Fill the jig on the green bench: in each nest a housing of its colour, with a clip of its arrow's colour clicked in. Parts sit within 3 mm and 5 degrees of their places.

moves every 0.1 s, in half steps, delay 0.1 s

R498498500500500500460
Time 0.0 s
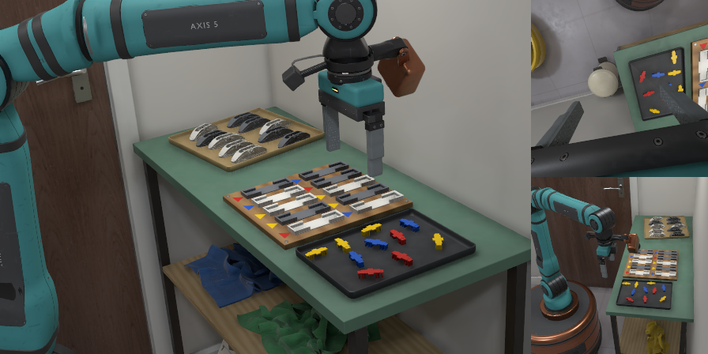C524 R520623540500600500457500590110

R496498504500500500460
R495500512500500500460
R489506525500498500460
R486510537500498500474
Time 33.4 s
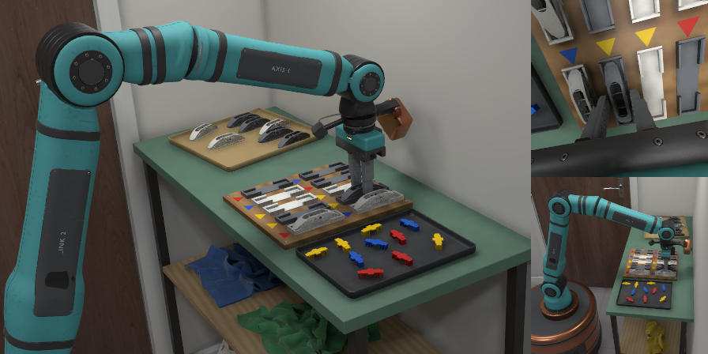C524 R531682641500600500453500588031

R480454533
R473462553500496500500
R463470570500496500500
R454482588500494500500
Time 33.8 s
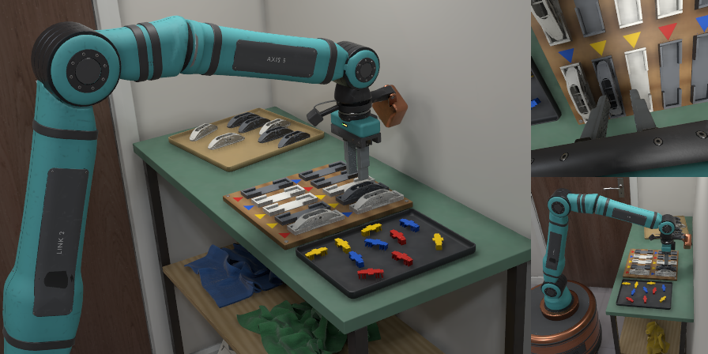C524 R529675645500600500452500588031

R447488601500494500500
R439494615500494500500
R434496623500494500500
R428496636500494500500
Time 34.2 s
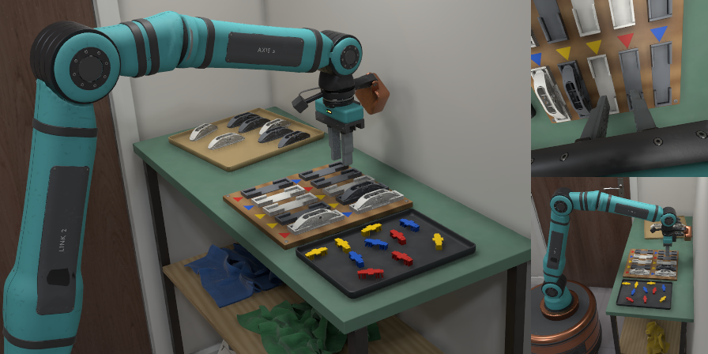C524 R522673660500600500449501586031

R425496642502494502500
R421498650502494502500
R419500654502492502500
R417498658502492500500
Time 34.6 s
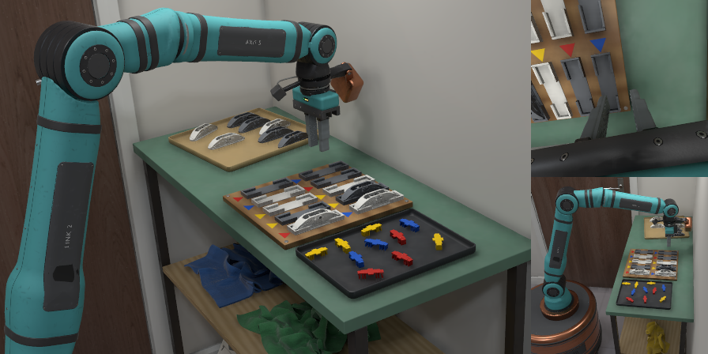C524 R510673682500600499446501584031

R415498658502492500500
R417496656502494500500
R417496654502494500500
R421496650500494500500
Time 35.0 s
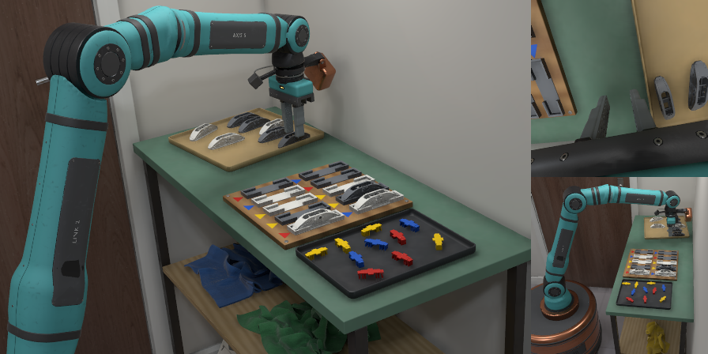C524 R498673707500600500443501582031

R423498646500494502500
R426498638500494502500
R432502629502494502500
R437508617502494500500
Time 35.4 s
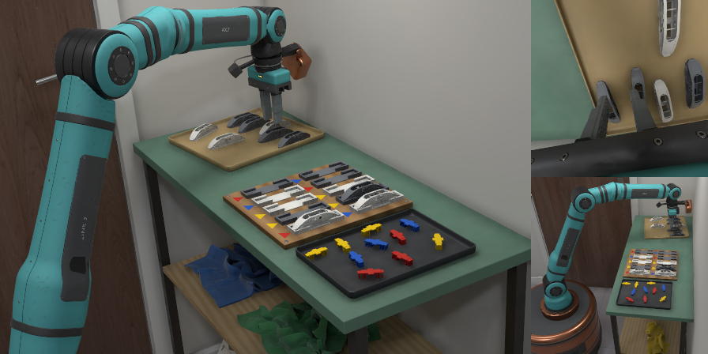C524 R486673730500600499440501580031

R443516607502494500500
R450522592502494500500
R458526578
R469524558
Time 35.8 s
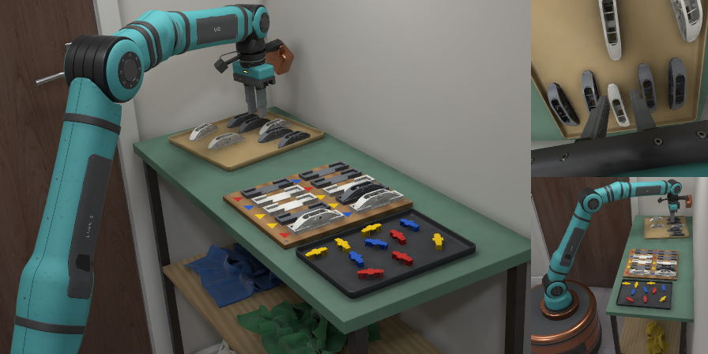C524 R476676748500600499437501578031

R476518541502498500500
R487510523
hold
hold
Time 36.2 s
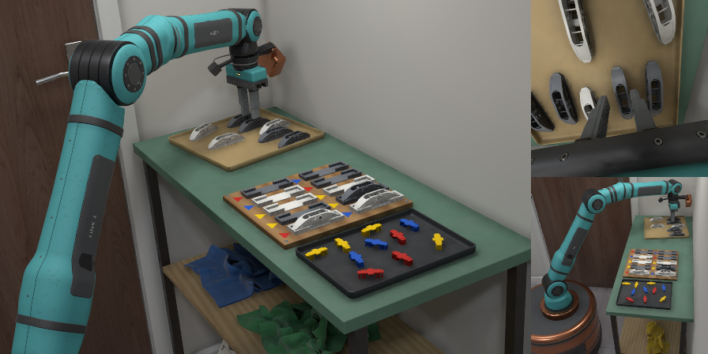C524 R472680757500600500436500577031

hold
R498496498
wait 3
R500496496
hold
hold
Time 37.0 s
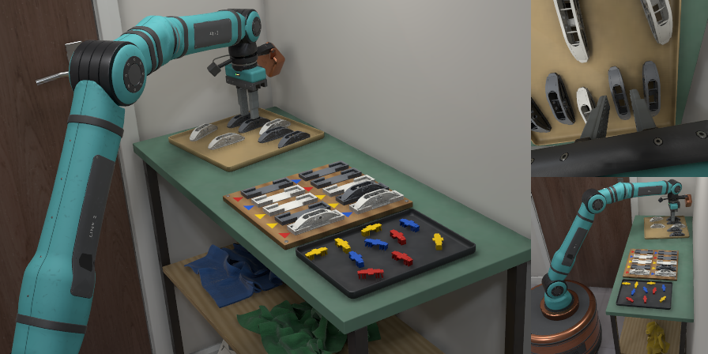C524 R472680757500600500436500577031

R500504496
R500512496
R500522496
R500526498
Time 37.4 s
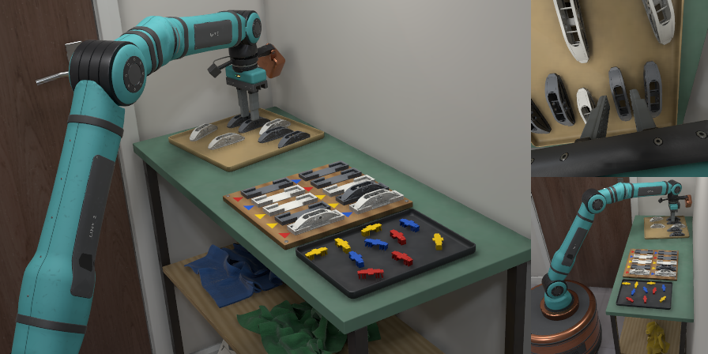C524 R472681757500600500436500577031

R498520498
R498512498
hold
R500498498500500500469
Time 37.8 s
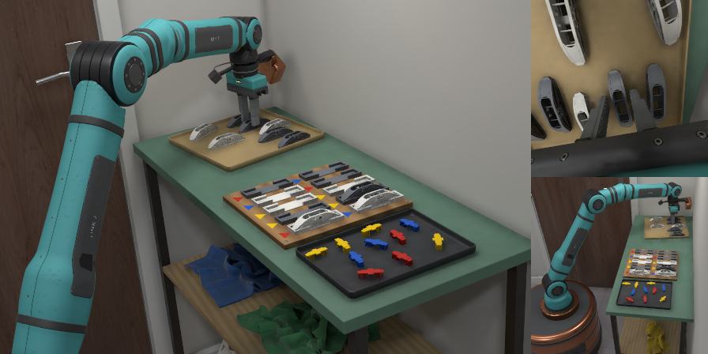C524 R472684757500600500436500577031

R500496498
hold
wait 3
R500472498
R500446496
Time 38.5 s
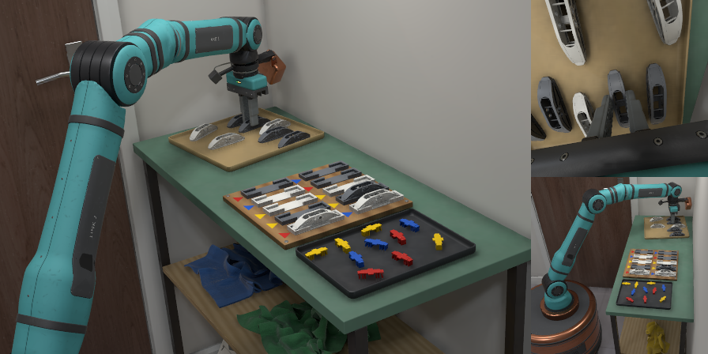C524 R472685757500600500436500577020

R501428488
R503428476
R506440458500502500500
R509454439
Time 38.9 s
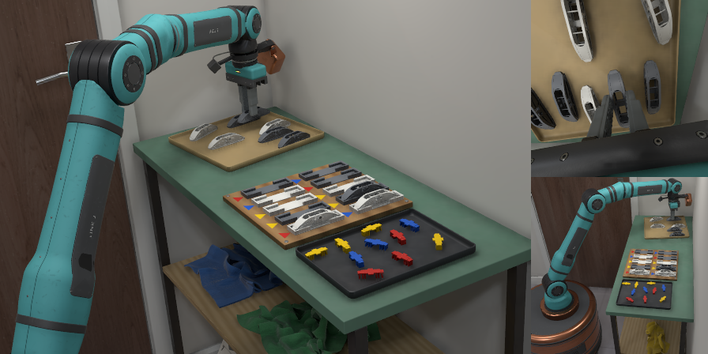C524 R472676756500600500436500577020

R514470419500504500500
R517480403500506500500
R521490387500506500500
R522494373500506500500
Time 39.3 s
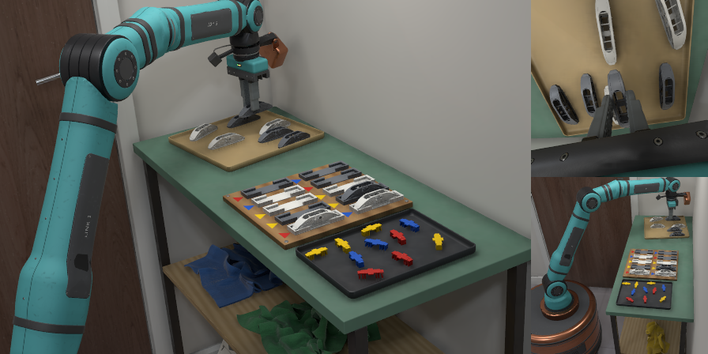C524 R474671745500600500438500578020

R525496361500506500500
R527496349500506500500
R528496338500506500500
R530496332498506500500
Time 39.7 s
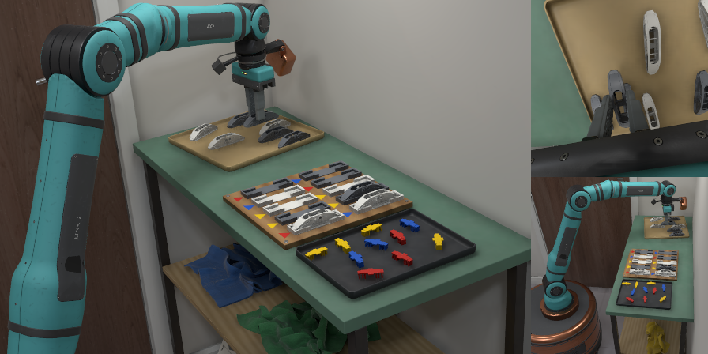C524 R478670725500600500440499580020

R532496326498506500500
R534496322498508498500
R533498320500508498500
R531496318
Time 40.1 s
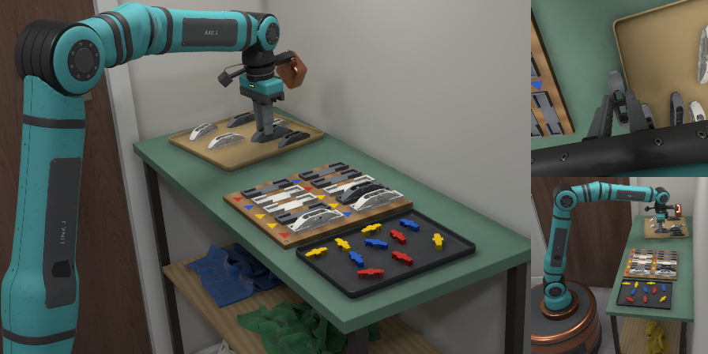C524 R483670698500600500443500582020

R531496320500506500500
R532496324498506500500
R530498330498508500500
R530498336
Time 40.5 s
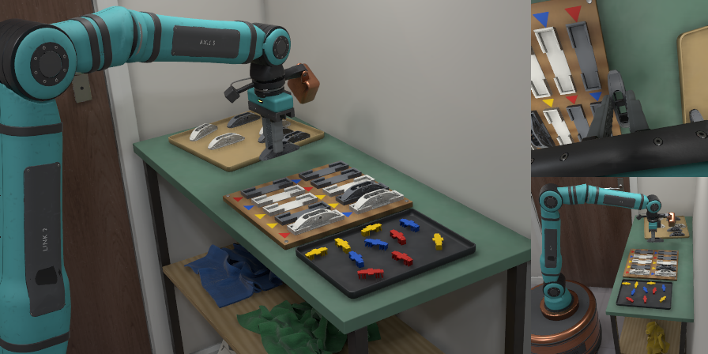C524 R488670671500600501446499584020

R529498344498506500500
R527500353498506498500
R524506367498506498500
R522516379500506498500
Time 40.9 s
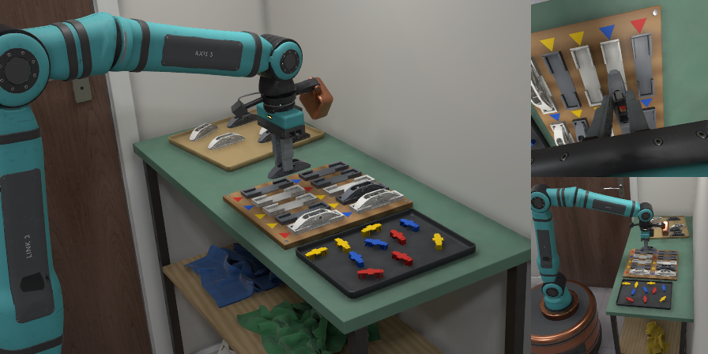C524 R493670646500600500449499586020

R519522397500504500500
R516526413500504500500
R513522433
R508516452
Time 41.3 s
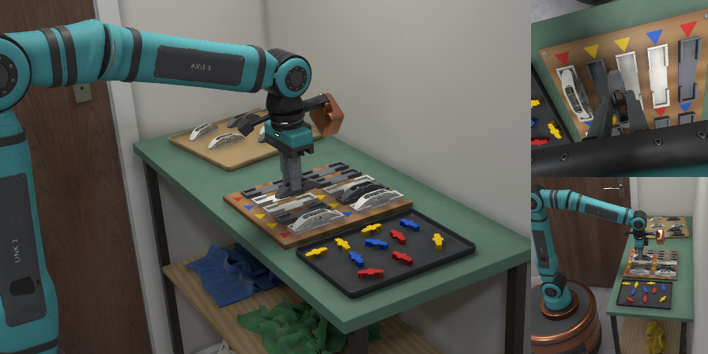C524 R496674628500600501452499588020

R505510470498502500500
hold
hold
hold
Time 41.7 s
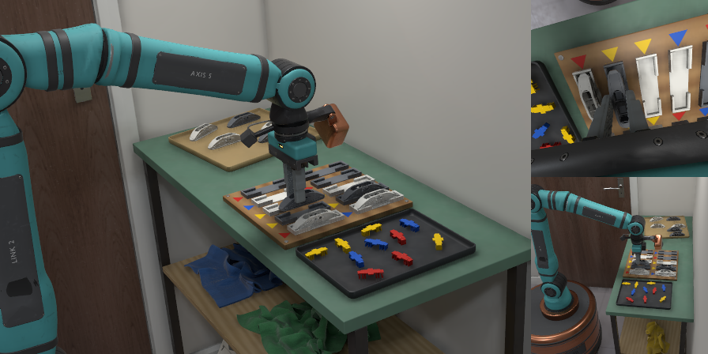C524 R497676622500600500453500588020

hold
hold
hold
R498498500
R498498502
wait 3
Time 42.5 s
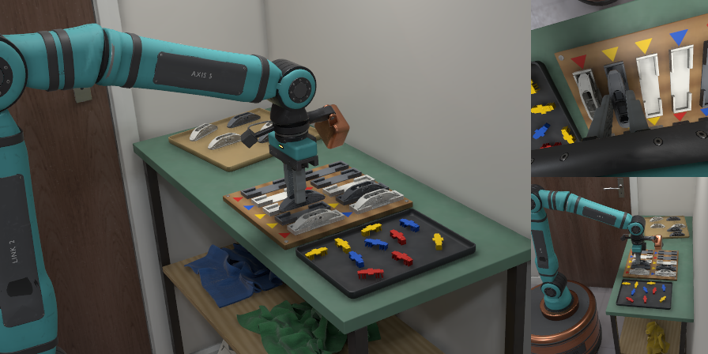C524 R497676622500600500453500588020

R498498498
hold
R498500498
R498510498
R498520498
R498526500
R498526500
